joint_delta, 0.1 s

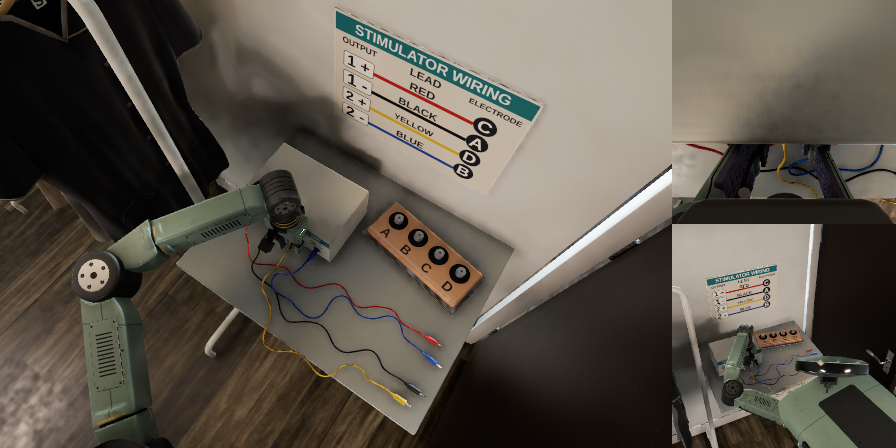R joints -47 102 81 90 78 99 143, 767 7 56, 0 0 -100, -14 -99 0, 28. Torso joints 590. Base. Camera 441 -267 1020, 39 19 -90, 44 -90 0

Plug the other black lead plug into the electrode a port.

R504517480486473521490500 B500500500
